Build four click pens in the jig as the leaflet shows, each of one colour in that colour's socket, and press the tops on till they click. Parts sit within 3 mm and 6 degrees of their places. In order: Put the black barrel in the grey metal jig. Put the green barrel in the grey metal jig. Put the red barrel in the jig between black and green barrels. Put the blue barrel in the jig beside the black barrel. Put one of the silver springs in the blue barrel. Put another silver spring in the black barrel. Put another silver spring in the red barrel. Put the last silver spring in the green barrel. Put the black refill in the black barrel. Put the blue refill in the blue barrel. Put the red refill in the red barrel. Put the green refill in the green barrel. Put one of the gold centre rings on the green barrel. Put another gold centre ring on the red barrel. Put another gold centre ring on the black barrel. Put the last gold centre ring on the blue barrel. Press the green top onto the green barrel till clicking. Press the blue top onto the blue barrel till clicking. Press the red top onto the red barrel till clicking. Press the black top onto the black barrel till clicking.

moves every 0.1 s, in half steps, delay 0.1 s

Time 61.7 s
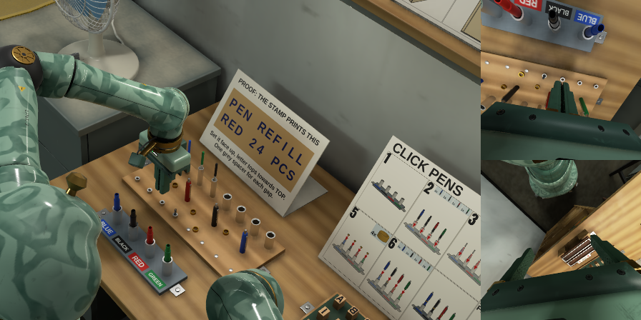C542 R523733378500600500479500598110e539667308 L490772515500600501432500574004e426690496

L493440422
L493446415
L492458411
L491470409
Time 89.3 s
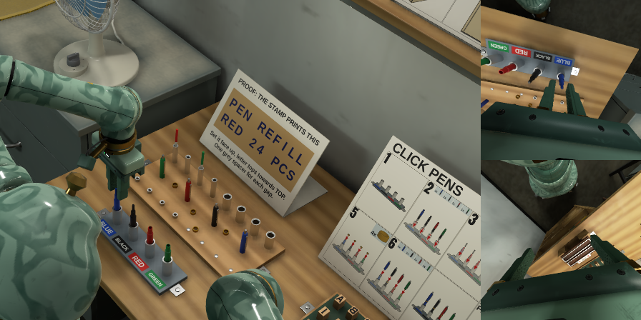C542 R523733378500600500479500598110e539667308 L468766505500600500432500574022e403686485

hold
hold
L499486498
L501470502
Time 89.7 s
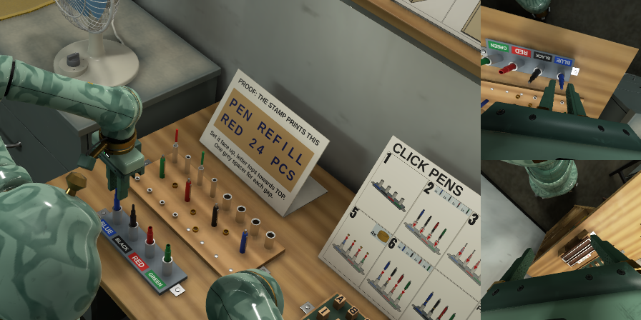C542 R523733378500600500479500598110e539667308 L468766505500600500432500574022e403686485

L506454513
L515444529e508500504
L528450556e525512519
L542462578e546522532
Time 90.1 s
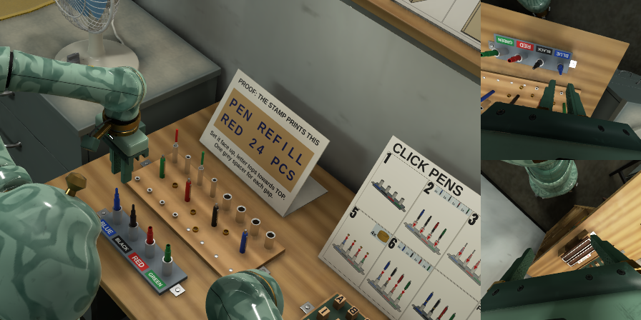C542 R523733377500600500479500598110e539667308 L470756509500600500432500574022e403684485

L551478591
L553492595
L551502596
L550506594
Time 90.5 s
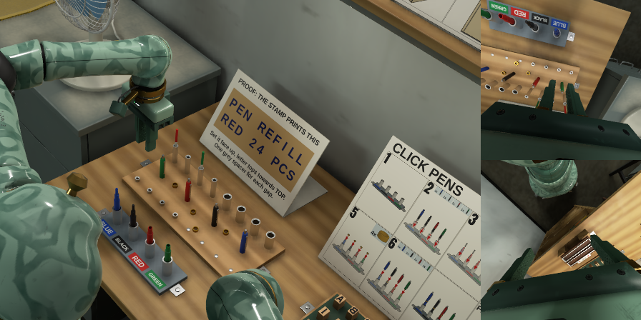C542 R523733378500600500479500598110e539667308 L481752528500600499432500574022e416691493

L550514594
L548520588
L540526572
L528528551
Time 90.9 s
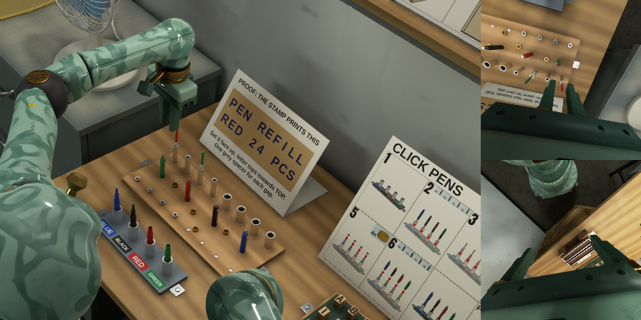C542 R523733378500600500479500598110e539667308 L491755548500600499432501574022e436704498

L516526528
L504520509
L499512503
hold
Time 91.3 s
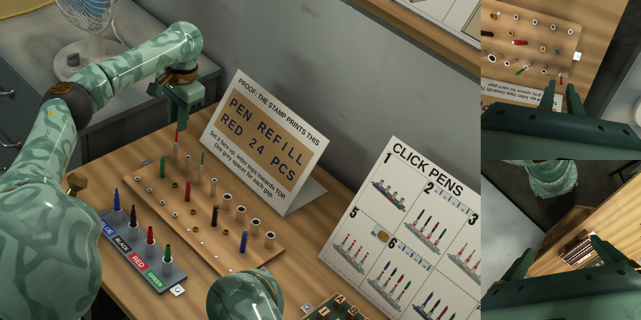C542 R523733378500600500479500598110e539667308 L494760553500600500432500574022e446709499

hold
hold
hold
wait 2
L500514500
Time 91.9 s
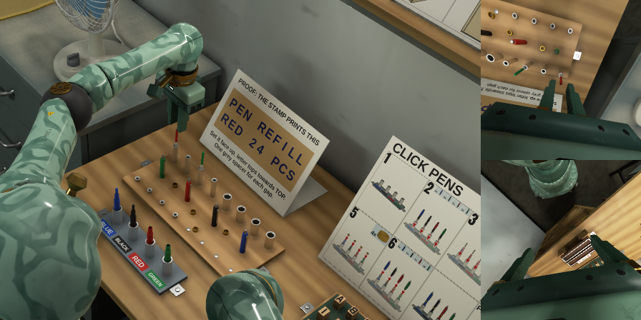C542 R523733378500600500479500598110e539667308 L494761553500600500432500574022e446710499

L500528500
L500528500
L499518498
L499508498
